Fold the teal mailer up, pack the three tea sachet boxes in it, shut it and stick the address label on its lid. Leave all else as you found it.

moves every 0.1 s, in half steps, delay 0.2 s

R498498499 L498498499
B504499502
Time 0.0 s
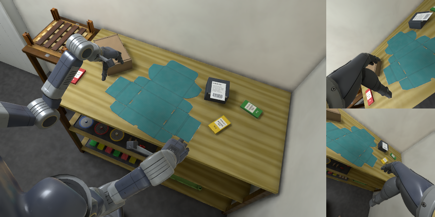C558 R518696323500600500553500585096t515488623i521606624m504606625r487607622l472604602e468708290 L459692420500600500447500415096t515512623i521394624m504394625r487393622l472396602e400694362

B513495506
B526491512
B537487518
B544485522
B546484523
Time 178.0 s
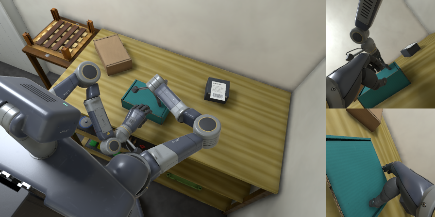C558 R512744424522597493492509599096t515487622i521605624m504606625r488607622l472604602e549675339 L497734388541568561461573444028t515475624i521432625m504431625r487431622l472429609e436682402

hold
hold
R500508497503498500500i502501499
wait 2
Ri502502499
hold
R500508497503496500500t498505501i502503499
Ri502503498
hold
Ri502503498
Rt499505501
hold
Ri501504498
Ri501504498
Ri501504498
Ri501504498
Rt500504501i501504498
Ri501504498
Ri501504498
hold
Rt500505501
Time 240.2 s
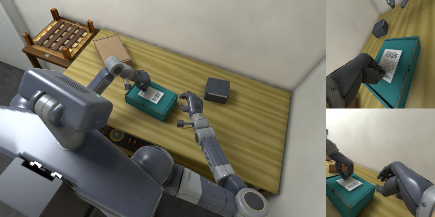C558 R537719400461570560520443580017t515531624i521563625m504563625r487563622l472565609e574676278 L491741431505600502406506466000t513455623i521451625m504451625r488449622l472447610e414739390

L496506499
L497498497
L502490494i499511495
L510482491t504484493
L521482484
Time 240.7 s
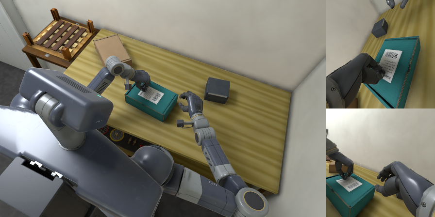C558 R537719400461570559520443580017t515531624i521563625m504563625r487563622l472565609e574676278 L492740430504600502406505466000t513455623i521450625m504450625r488449622l472447610e414739390

L532490477
L529502480
L520512485
L509518492t504487495i499510496
L501516496t502497498i500504498m500502499
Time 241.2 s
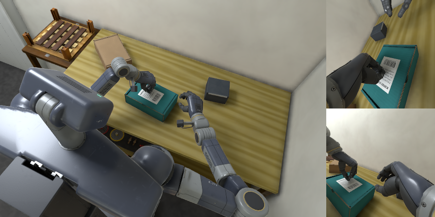C558 R537719400461570560520443580017t515531624i521563625m504563625r487563622l472565609e573676278 L499739426504600502406505466000t513455623i521450625m504450625r488449622l472447610e418738391

L498512499t502502500i501501500m499500500
L497512497t501502500
hold
Lt502496499i500502499
L497506500t503488495i499506497m500502499
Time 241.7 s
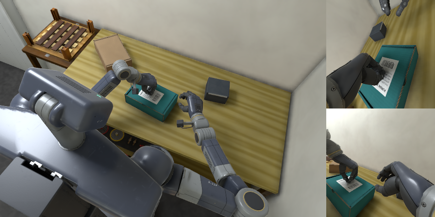C558 R537719400461570560520443580017t515531624i521563625m504563625r487563622l472565609e574676278 L500741426505600503406506466000t513458623i522450625m504451625r488449622l472447610e418738390

L498500499t503482492i499510495m501504498
L501490496t503483493
L506480492i498510496
L517478486t503485494i496509496e512486517
L529486480t503486494m500505497
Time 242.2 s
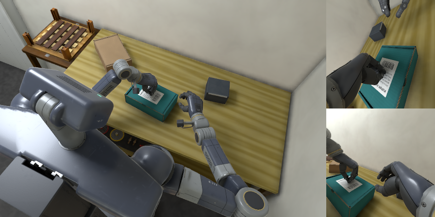C558 R537719400461570559520443580017t515531624i521563625m504563625r487563622l472565609e574676278 L501739425504600502406505466000t514453622i524451625m504450625r488449622l472447610e419737391

L532500480i497511495
L525510482m501506497
L515514489t503494498i500507498m501503499
L504516495t502503500i501502499m500501500
L498516499t502504501i501502500m500501500
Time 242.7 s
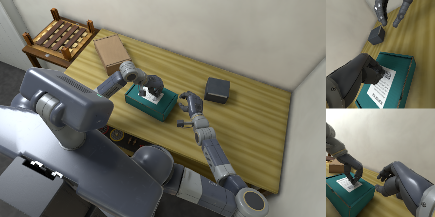C558 R537719400461570559520443580017t515531624i521563625m504563625r487563622l472565609e573676278 L508739421504600502406505466000t513454622i521449626m504449625r488449622l472447610e422736392

L497512500
L496512499t501501500i500499500m500499501
hold
hold
hold
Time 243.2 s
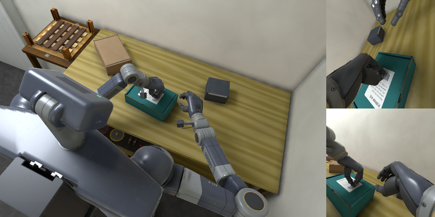C558 R537719400461570560520443580017t515531624i521563625m504563625r487563622l472565609e574676278 L508741421505600503406506466000t513457622i522450625m504451625r488449622l472447610e422737391

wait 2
Re500510497
Re497520495
R498498499t500493500i500507500m500507500r500507500l500508500 L496510499t500502500i501498501m500497501r499498500l500499500
R500496497500500497500t500485500i500515500m500515500r500515500l501514500 L496502499t500513502i502487503m499488502r499490501l498489502
R499496494t500479500i500520500m500517500r500521500l500517500 L496492499t500528502i502471503m498471502r499473501l498479502
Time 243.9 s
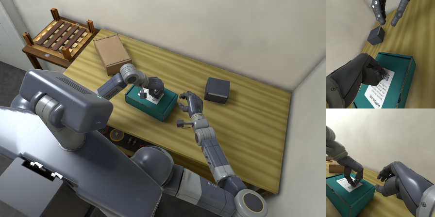C558 R537719400461570560520443580017t515531624i521563625m504563625r487563622l472565609e573678277 L508741421505600502406506466000t513457622i522450625m504451625r488449622l472447610e422737391

R502494491m500515500l501512500 L497478500t501532501i502465501m499468501r500471500l501470499
R503494490 L494464501i499474498m501477499
R502492488498500499500l500504500 L486456498i498489497m502489499r501489499l502488498
R500492487l500503500 L470448501t500503500i498496497l501495499
R502492488 L448442509500500497500i499499499
